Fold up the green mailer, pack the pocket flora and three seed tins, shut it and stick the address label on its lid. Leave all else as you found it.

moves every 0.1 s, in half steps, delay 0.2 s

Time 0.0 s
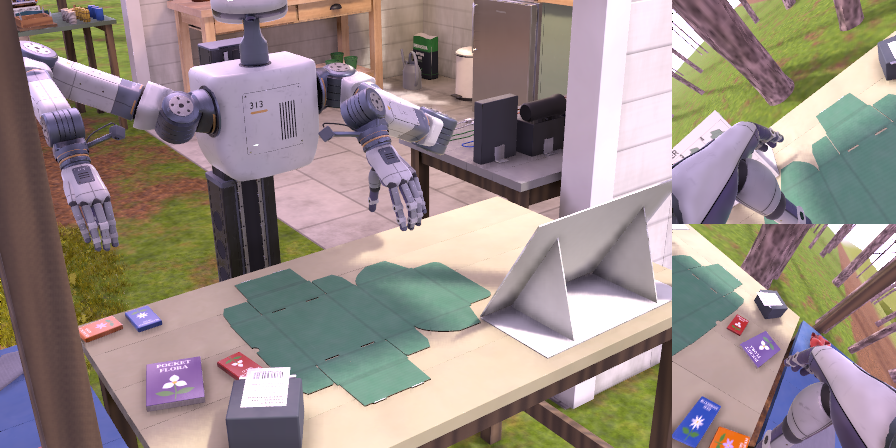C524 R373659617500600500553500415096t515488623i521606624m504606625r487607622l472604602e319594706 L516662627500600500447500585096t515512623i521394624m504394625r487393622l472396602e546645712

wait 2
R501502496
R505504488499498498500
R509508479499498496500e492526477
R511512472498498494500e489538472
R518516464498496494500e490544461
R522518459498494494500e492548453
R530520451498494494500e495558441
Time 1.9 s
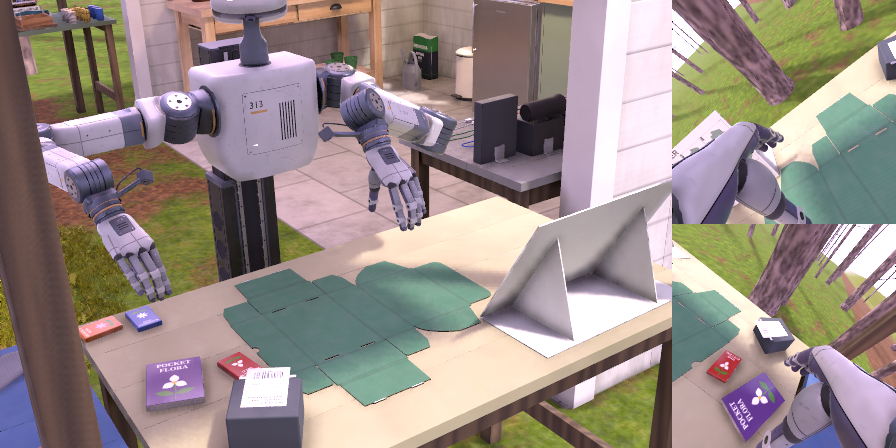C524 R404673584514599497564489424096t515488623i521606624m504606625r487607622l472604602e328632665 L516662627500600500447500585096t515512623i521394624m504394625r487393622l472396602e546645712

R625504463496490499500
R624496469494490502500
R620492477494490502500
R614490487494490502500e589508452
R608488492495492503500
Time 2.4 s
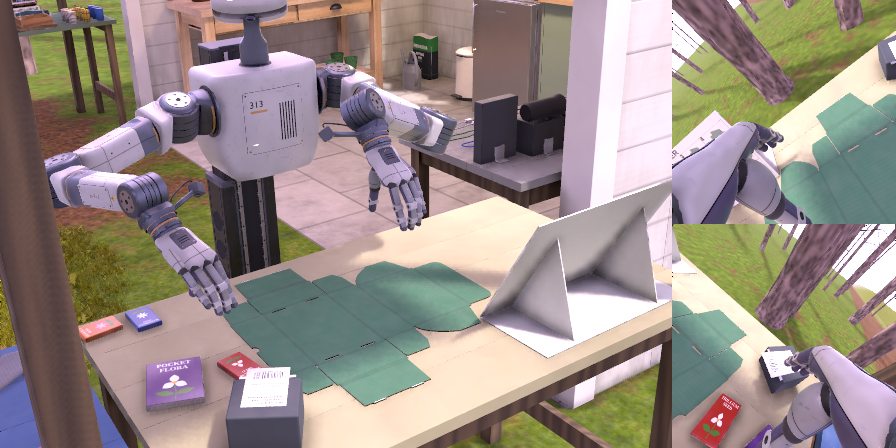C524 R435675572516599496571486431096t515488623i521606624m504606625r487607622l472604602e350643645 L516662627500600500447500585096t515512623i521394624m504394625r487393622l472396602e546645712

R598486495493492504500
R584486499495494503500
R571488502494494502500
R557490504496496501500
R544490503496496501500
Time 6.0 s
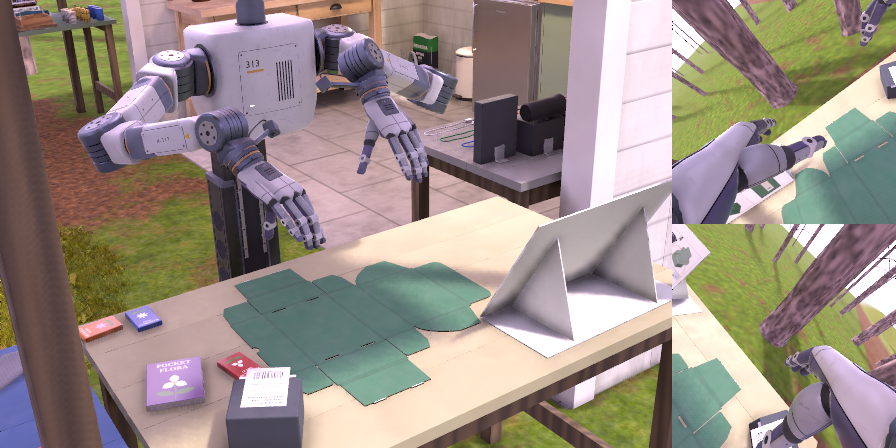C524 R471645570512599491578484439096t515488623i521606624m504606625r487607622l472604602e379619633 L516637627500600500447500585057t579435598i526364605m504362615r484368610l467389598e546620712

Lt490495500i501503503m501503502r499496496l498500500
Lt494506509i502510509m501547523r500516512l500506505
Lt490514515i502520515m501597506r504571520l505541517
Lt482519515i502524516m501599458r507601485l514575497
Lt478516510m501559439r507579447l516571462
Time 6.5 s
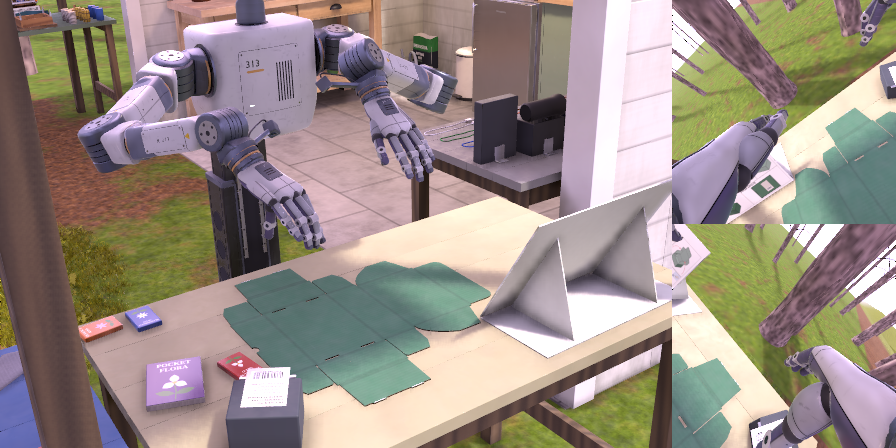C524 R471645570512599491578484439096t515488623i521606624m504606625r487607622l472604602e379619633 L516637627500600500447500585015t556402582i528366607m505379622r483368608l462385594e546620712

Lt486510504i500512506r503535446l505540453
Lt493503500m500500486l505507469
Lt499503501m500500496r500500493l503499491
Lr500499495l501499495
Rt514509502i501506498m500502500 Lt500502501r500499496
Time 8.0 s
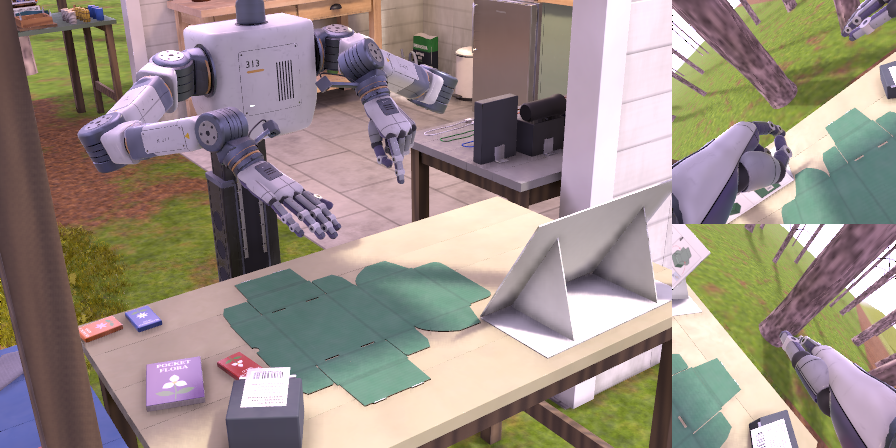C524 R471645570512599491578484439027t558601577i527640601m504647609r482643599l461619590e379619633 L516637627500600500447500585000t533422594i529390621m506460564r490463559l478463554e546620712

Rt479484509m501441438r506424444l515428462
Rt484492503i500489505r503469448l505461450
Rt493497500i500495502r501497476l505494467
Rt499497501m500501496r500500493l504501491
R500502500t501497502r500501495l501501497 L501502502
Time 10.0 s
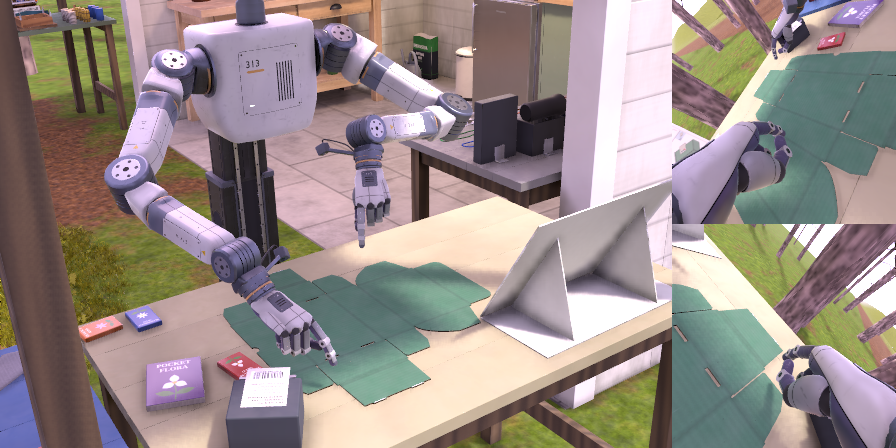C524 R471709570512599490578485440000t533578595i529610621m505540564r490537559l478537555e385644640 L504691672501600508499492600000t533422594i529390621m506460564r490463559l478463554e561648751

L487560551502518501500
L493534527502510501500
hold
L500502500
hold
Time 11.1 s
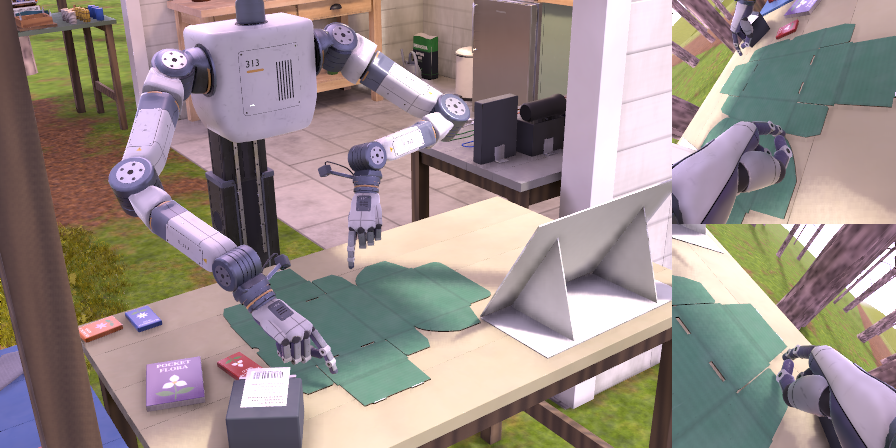C524 R471714570512599490578484440000t533578595i529610621m505540564r490537559l478537555e388646641 L501710685502599511514489598000t533422594i529390621m506460564r490463559l478463554e561653764

R501512502 L501512502
hold
hold
hold
R499502498 L500502500
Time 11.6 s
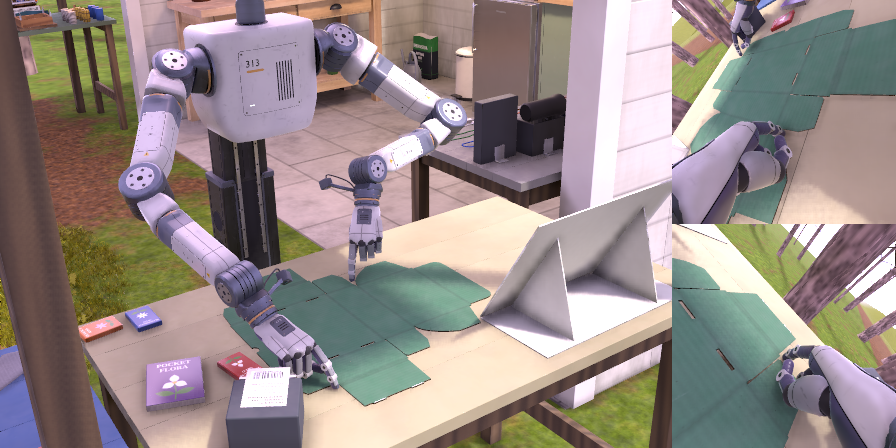C524 R471720570512599490578484440000t533578595i529610621m505540564r490537559l478537555e391649643 L501716685502599511514489598000t533422594i529390621m506460564r490463559l478463554e559656765

R499504498 L500504500
R500506500 L500506500
R500508500 L500508500
R500508500i499499500
R500508500 L501506498
R501508504 L504506491i501500500
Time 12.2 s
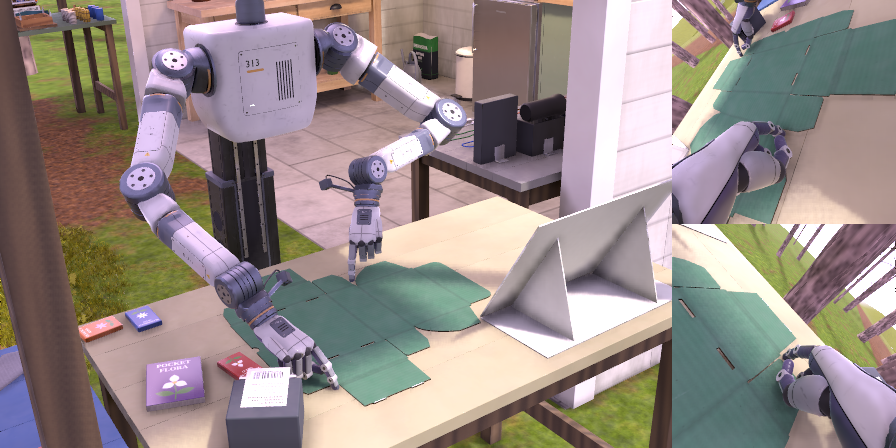C524 R471721570512599490578484440000t533578595i529611621m505540564r490537559l478537555e391650643 L501717685501599510514490599000t533422594i528390621m506460564r490463559l478463554e559656765

R502506508i500497501 L506506484
R503506510 L507506480
R503506510503500503500 L508506481
R495506514i501496502 L507506494
R489506520503498505500 L508506508i499497499
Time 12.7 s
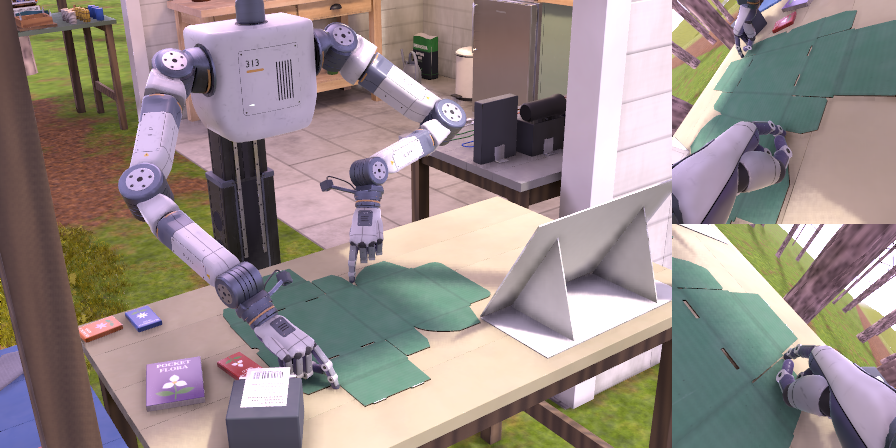C524 R472721571513599490578483439000t533578595i528612620m505540564r490537559l478537555e391650643 L501717682501600509514491599000t533422594i530391622m506460564r490463559l478463554e559656764

R479506528504498507500i502495502 L511506520
R471506539506498507500i502492503 L513504527i498498499
R459506550506498509500i503491504 L515504535
R453504558509498510500 L517506541i498500500
R450506563509498512500i503490504 L519506542
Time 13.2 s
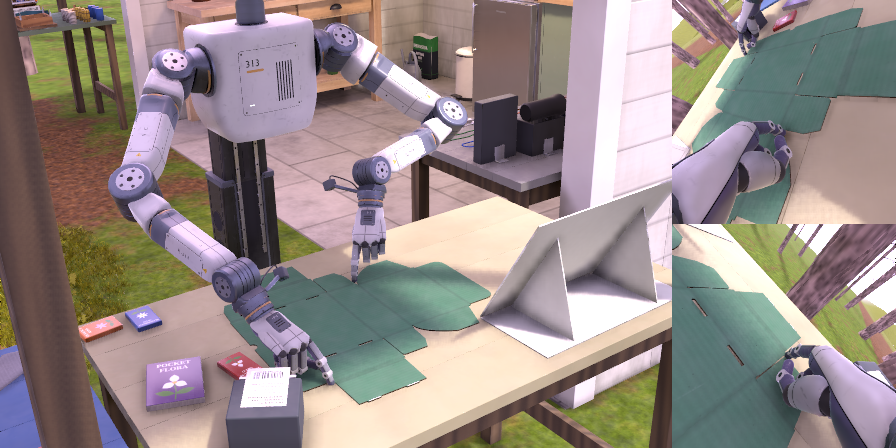C524 R468721576510599491578487439000t533578595i527615619m505540564r490537559l478537555e384650644 L503717685501600510514490599000t533422594i530389621m506460564r490463559l478463554e560655767

R448506563509498512500i503487504 L519504541
R449508565509498512500i503486505 L522504536
R449508565509498512500i504486505 L521506534
R449510565509498512500 L523506531
R449510565512496513500i503486504 L522506527i501500500
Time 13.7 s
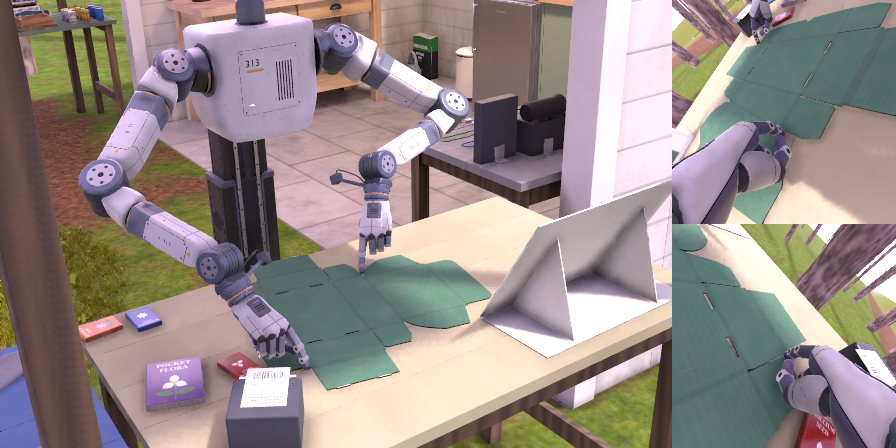C524 R457720589505600496578494438000t533578595i528614620m505540564r490537559l478537555e368647647 L507717694501600509514490599000t533422594i528390621m506460564r490463559l478463554e563651777

R447510568512496513500i503486504 L523506523
R447512568512496515500i503485504 L522506521
R447512568512496513500 L523506517i501500500
R447512568512496513500i503484505 L522506513
R446514568 L522506507
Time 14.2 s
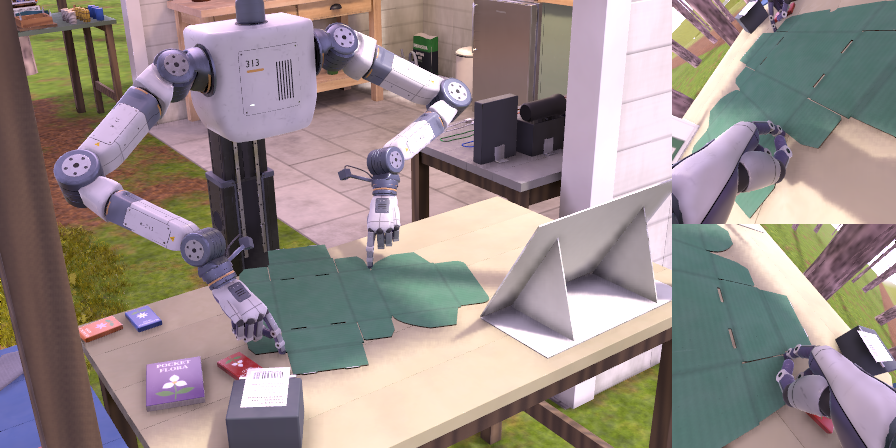C524 R443718604498600501578502437000t533578595i528613620m505540564r490537559l478537555e354643651 L512717702501600509514491599000t533422594i528390621m506460564r490463559l478463554e565647785

R446516570i503484505 L523506502i500499500
R446514570506496509500i503483505 L524506496
R446514570 L524506490i499497500
R446514568i503483504 L524506479i499496499
R446514568 L523506471
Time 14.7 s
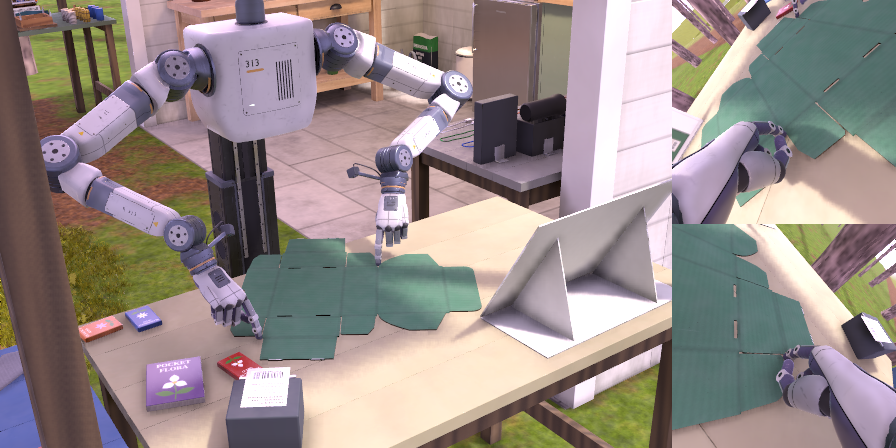C524 R431718618495600504578506438000t533578595i528612621m505540564r490537559l478537555e341636657 L517717704501600509514491599000t533422594i530392622m506460564r490463559l478463554e566643788

R445514566 L520506459i500493497
R445514566i503488503 L520506449i500493497
R448512561 L519506437i500495498
R451512556 L514504428i501494498
R459512548i502491502 L509504423i502492497
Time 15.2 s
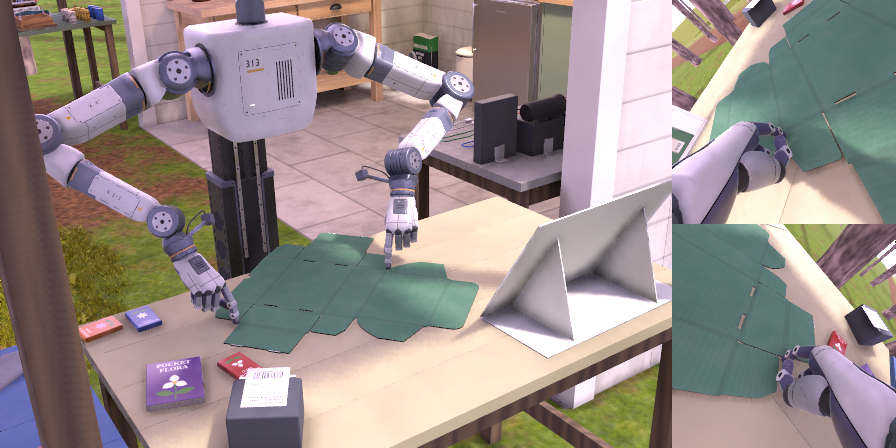C524 R417717634494600504578507438000t533578595i529606622m505540564r490537559l478537555e331626664 L523717696501600509514491599000t533422594i527393623m506460564r490463559l478463554e567643784

R465510538i502492502 L506506420
R471510530i501493502 L501506419i503493497
R475510523i501494501 L500504419i503493497
R478510518i501495501 L497504418i504494497
R481510513i500496501 L495504419
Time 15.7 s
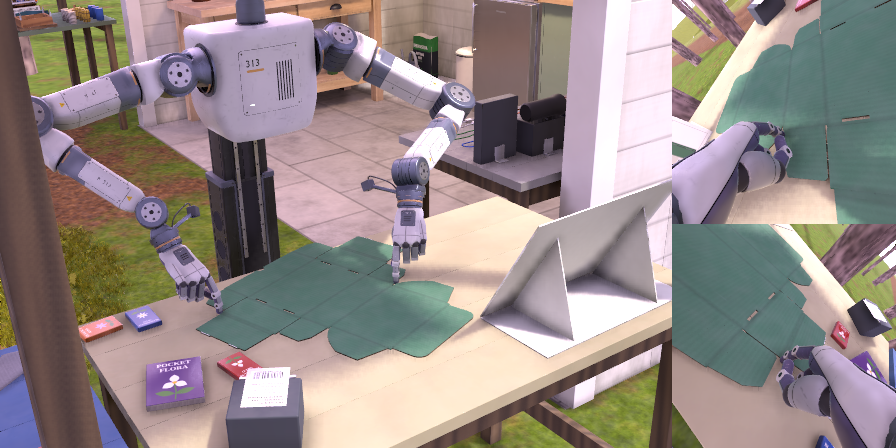C524 R408717644494600505578508438000t533578595i530604623m505540564r490537559l478537555e327616667 L526717680501600510513490599000t533422594i527391622m506460564r490463559l478463554e565647769

R486508510i500499501 L493506427498502501500
R489508505i500499500 L493506442496502501500i503497499
Ri500499500 L495506458496500499500i503497499
R492506502i499500500 L496506468i503498499
R488506503i499499501 L506506484i503499500
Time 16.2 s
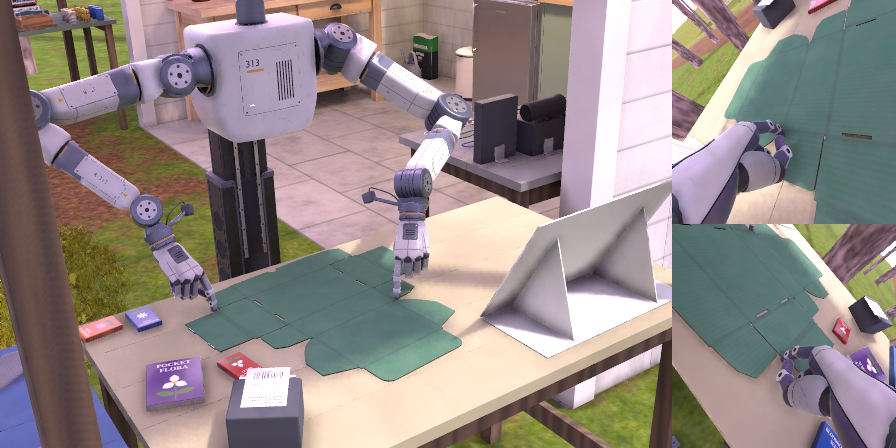C524 R405717646493600505579509439000t533578595i530605623m505540564r490537559l478537555e326613668 L525717661501600509514491599000t533422594i528388620m506460564r490463559l478463554e561650754

R484506502i499499500 L516504498500502500500i503500500
R488506501i499499500 L516504504i501501500
Ri498499501 L509504504i499503501
Ri498498501
Ri498498501 Li498503501
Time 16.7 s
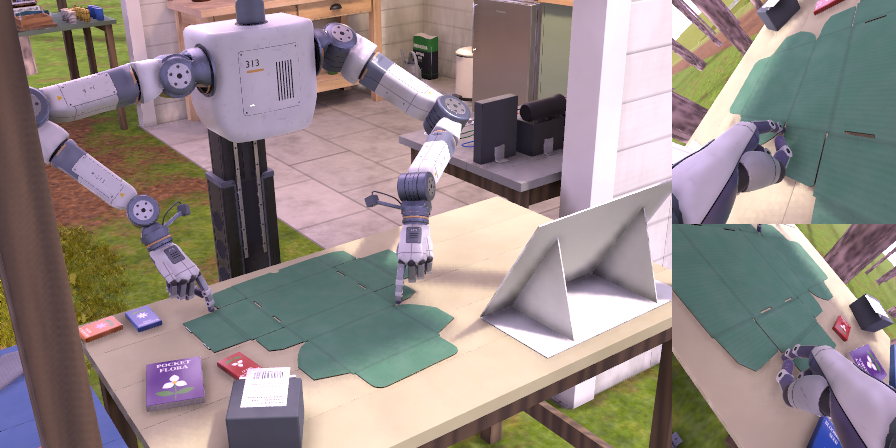C524 R402717647493600506579509439000t533578595i530609621m505540564r490537559l478537555e325612668 L527717656501600506514494599000t533422594i532385619m506460564r490463559l478463554e560650753

Ri498498501 Li498503502
R498488499i497498501 L499490498i498504502
R499452498 L499462498
R522426488500494500500i499500500 L509434504498504501500
R561426472499480496500i501502499 L529414515492512502500i499500500
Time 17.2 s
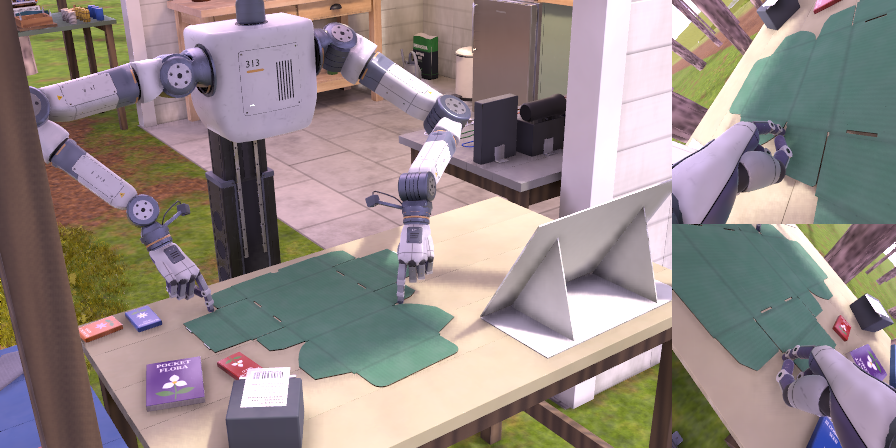C524 R402716647492600506579510439000t533578595i528609622m505540564r490537559l478537555e325611668 L527717657501600507514493599000t533422594i529389621m506460564r490463559l478463554e560650753

R598446456498468492500 L553416529488524503500i500499500
R620466444497462490500 L574430538485534506500
R625478440497460490500 L578448537483536507500
R627480440497458488500 L570462531483530507500
R627478440497458488500 L549474522487522505500
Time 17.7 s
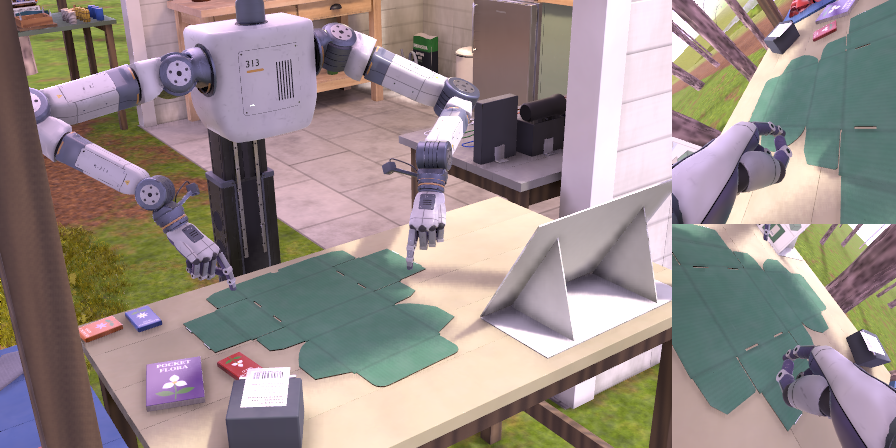C524 R419701639495600503589506455000t533578595i528610621m505540564r490537559l478537555e328616666 L537698662500600499529501596000t533422594i529390622m506460564r490463559l478463554e568640762

R627480440497458488500 L524488512
R625482440497460488500
R624482438497460488500
R613482443497462490500
R596484454496468491500
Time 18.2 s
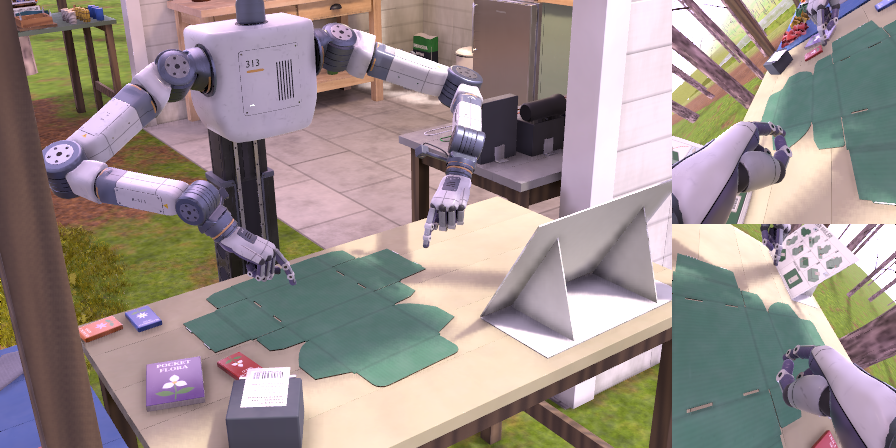C524 R452696623504600502599496490000t533578595i528610621m505540564r490537559l478537555e350641653 L547692666495599491543510590000t533422594i529390622m506460564r490463559l478463554e571635771

R567490470496478493500
R531494486
hold
R498500499
hold
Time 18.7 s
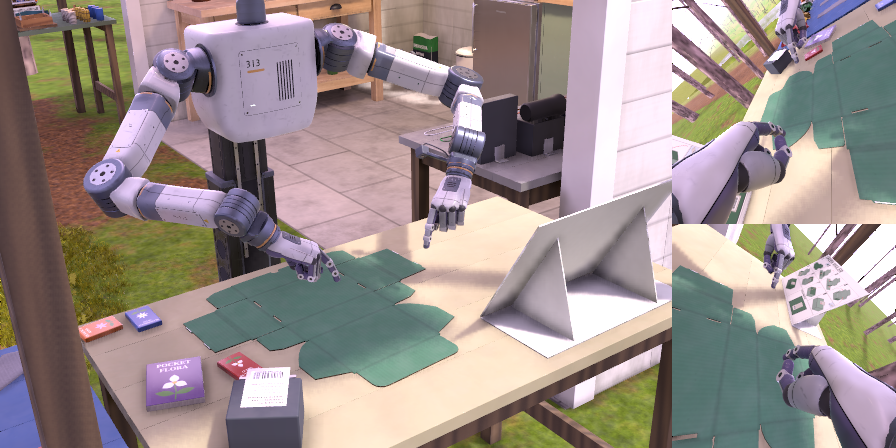C524 R473693613510599502599490514000t533578595i528610621m505540564r490537559l478537555e373647645 L547693666495600491543510590000t533422594i529390622m506460564r490463559l478463554e571635771

R500498500e499492496 L500498500
R500484500e499478496 L502486499e501478498
R500466500e499464498 L500466500e501460498
R498452501e500454500 L500450500e502450499
R499446502e499452498 L499446502e500452500
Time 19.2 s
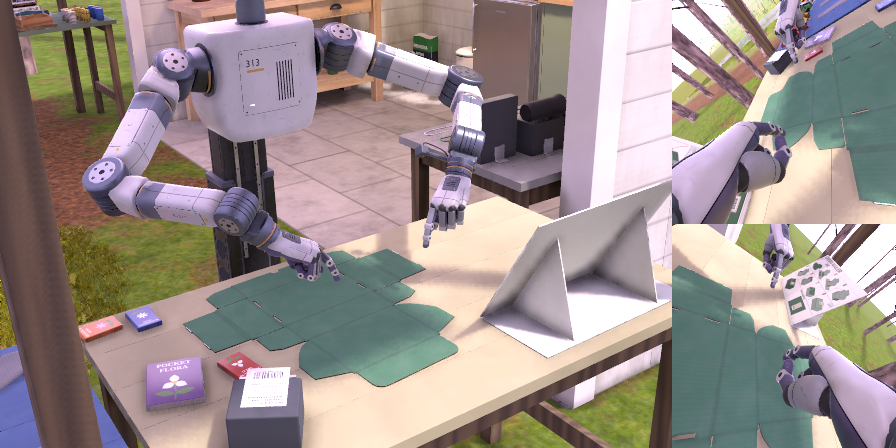C524 R473692613510599501599490513000t533578595i528610621m505540564r490537559l478537555e373645644 L547692666495600491543510590000t533422594i529390622m506460564r490463559l478463554e571634771

R500448500e499452498 L501448502e500454500
R502456499e502456499 L500458500e500456500
R500474500e502466501 L500474500e499464498
hold
L500500500
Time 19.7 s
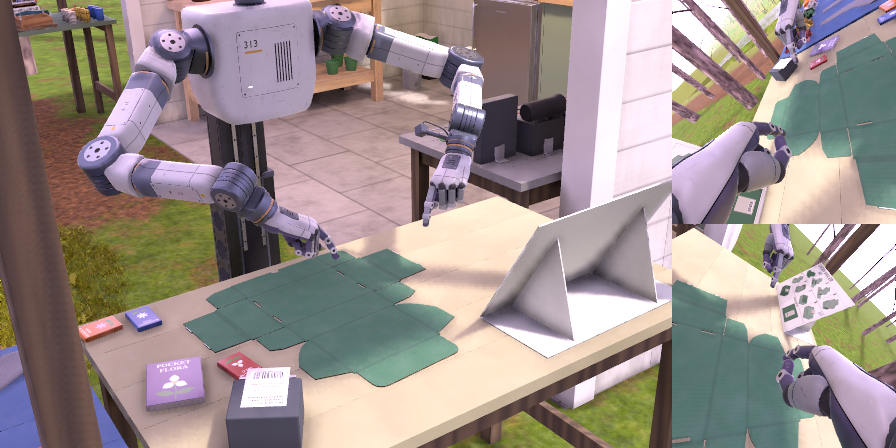C524 R473679613510599501599489513000t533578595i528610621m505540564r490537559l478537555e373633644 L547679666495599491543510590000t533422594i529390622m506460564r490463559l478463554e571622771

hold
hold
hold
B500496500
B500485500
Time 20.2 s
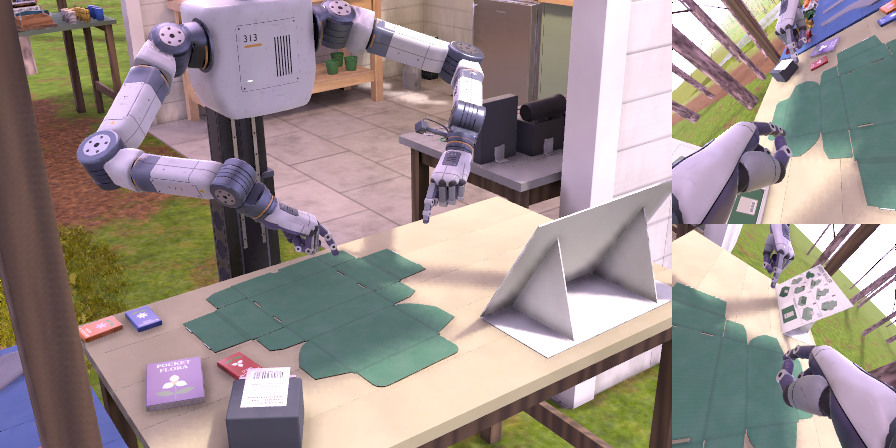C524 R473678613510599501599489513000t533578595i528610621m505540564r490537559l478537555e373631644 L547678666495599491543510590000t533422594i529390622m506460564r490463559l478463554e571620771

B500469500
B500456499
B500452499
B500459499
B500475500
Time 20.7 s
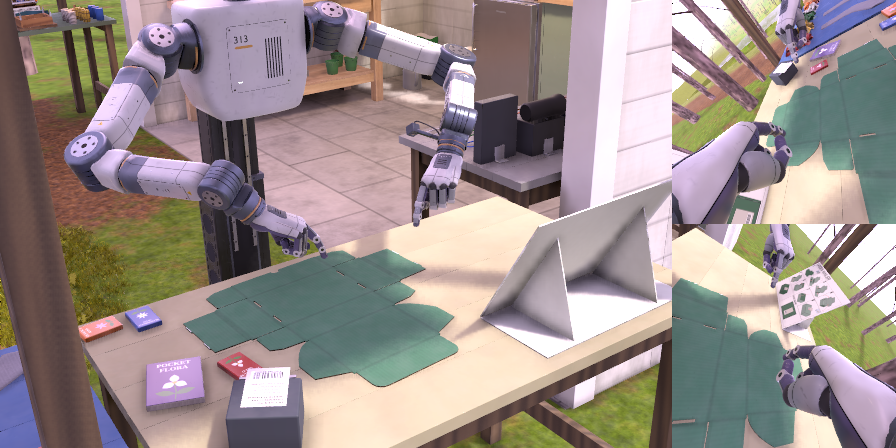C524 R465677608510599501599490513000t533578595i528610621m505540564r490537559l478537555e364631639 L539678661495599491543511590000t533422594i529390622m506460564r490463559l478463554e562620765

hold
R515496509
hold
hold
hold
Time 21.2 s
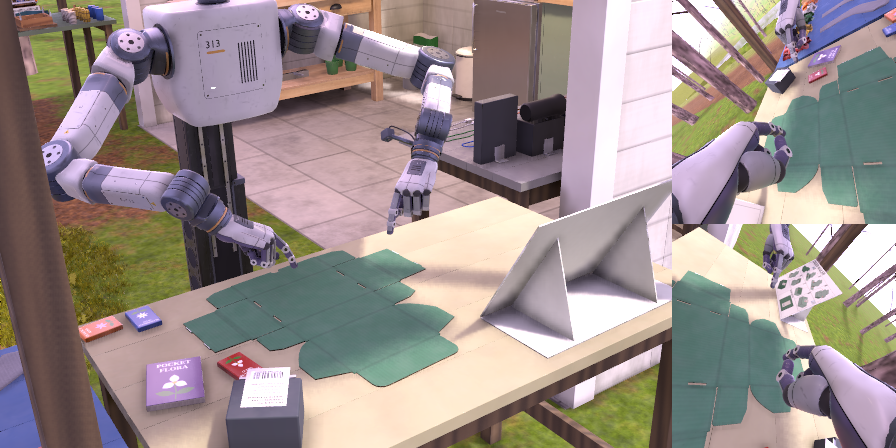C524 R453678600511599502599489513000t533578595i528610621m505540564r490537559l478537555e353631633 L527677653496600491543510590000t533422594i529390622m506460564r490463559l478463554e552620759

hold
hold
hold
hold
Lt499505507i498501500
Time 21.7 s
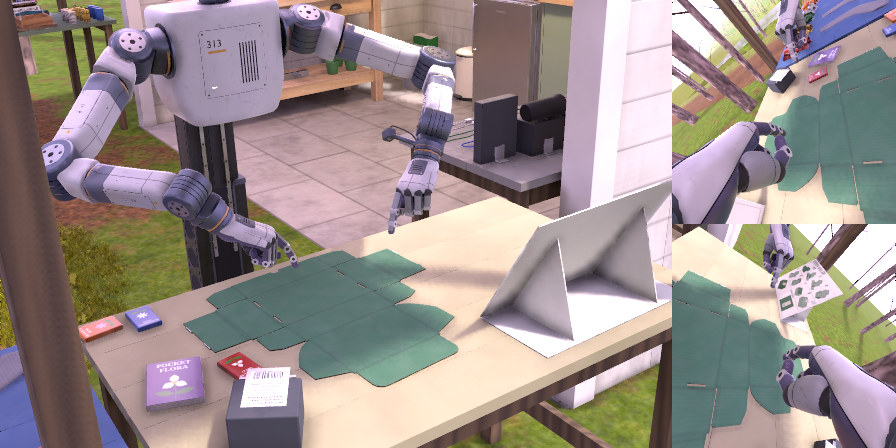C524 R453678601511599501599489513000t533578595i528610621m505540564r490537559l478537555e354631633 L527677654496600491543510590000t533422594i529390622m506460564r490463559l478463554e552620759

Lt497524522i494502501m500499503r500499501l500500501
Lt490560532i491503502m500498506r500499503l501500501
Lt487575522i492503502m501499507l501500502
Lt487560507i493503501m501499505r500498505l501499504
Lt490536496i495502500m500498505l500499503
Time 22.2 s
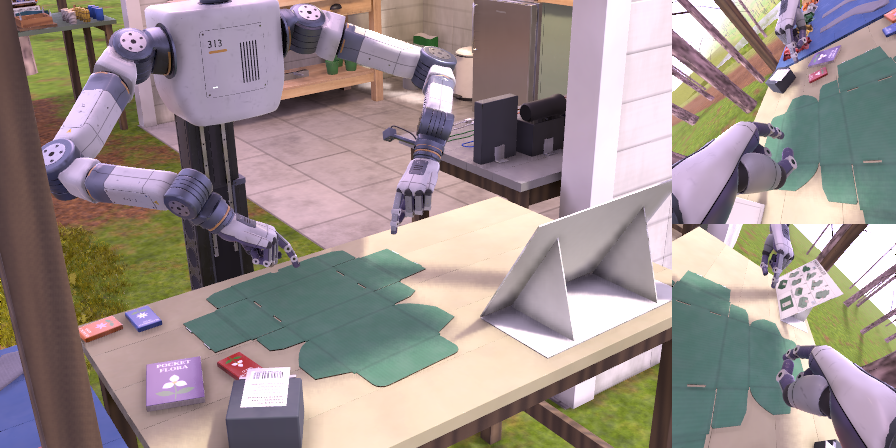C524 R454678601511599501599489513000t533578595i528610621m505540564r490537559l478537555e354631633 L528678654495600491543510590007t530447618i523391623m506459567r490462560l478463555e552620759

Lt495517496i497501500r500499503
Ll500499501
Lt499503499r500500501
Rt500497503 Ll501499501
Rt499482517i496499501m501500502r500501501
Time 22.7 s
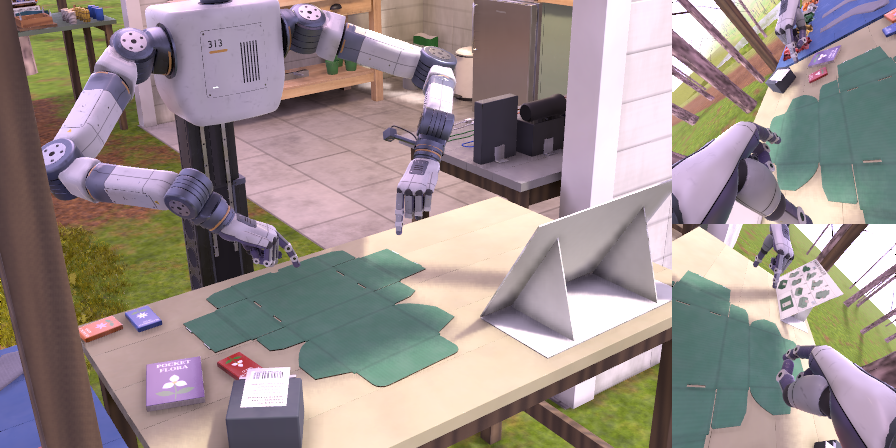C524 R454678601510599501599489513000t533578595i528610621m505540564r490537559l478537555e354631633 L528678654495599491543510590070t516511623i515394624m506457574r490460565l478462558e552620759

Rt493452531i491497502m501501505r500501503l500500501
Rt487427526i490496502m501502509l501500501
Rt487436513i492496502r500502505l501501504
Rt488454499i495498501m500502505r500501503l501501502
Rt493477495
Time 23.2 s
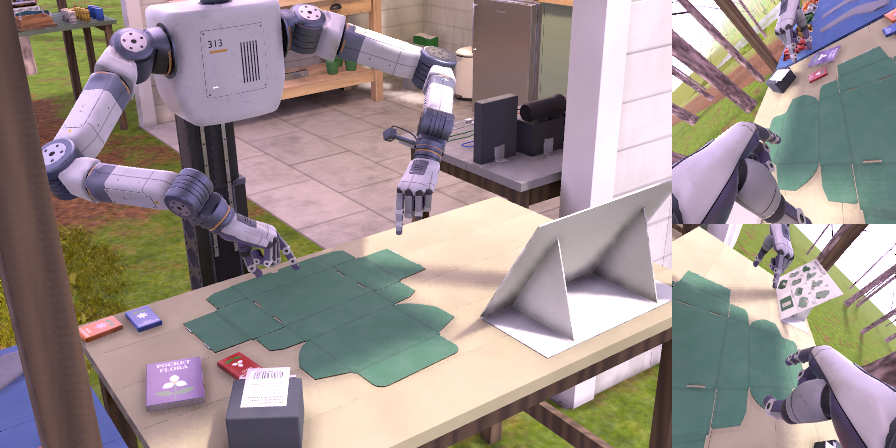C524 R454678601510599501599489513025t527534625i520608623m506541569r490538561l478537556e354631633 L528678654495599491543510590072t515512623i515394624m506457575r490460566l479461559e552620759

Rt497490497r500500502l500501501
hold
R500502500t500505501i500497501r500501502l500501502 L500502500t500494501i500506501
R501522502t500515501i500488501 L498522501t500484501i500517500
R499550504500502500500t500515499i500488501 L494548502500498500500t500484498i500516497
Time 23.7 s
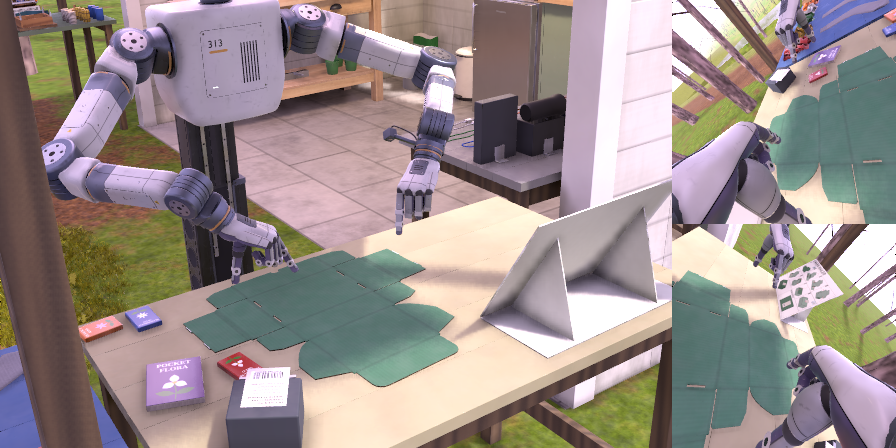C524 R454678601510599501599489513070t515488623i515604624m506543574r490539566l479539559e354631633 L528678654495599491543510590071t515512623i515395624m506457575r490460566l479461559e552620759

R500580508500504500500t500512495i500489497 L490580503t500487494i500514490
R500598508500504500500t500510488i500490488 L488598501500496500500t501488486i501512484
R501608504t501511484i501488482 L492608500t501490485i501511487
R499606498t501510487i501490486 L499606498498500501500t501490489i500503493
R500592492500496500500t499503497i500499499 L508592498498504499500t500495495i500503498
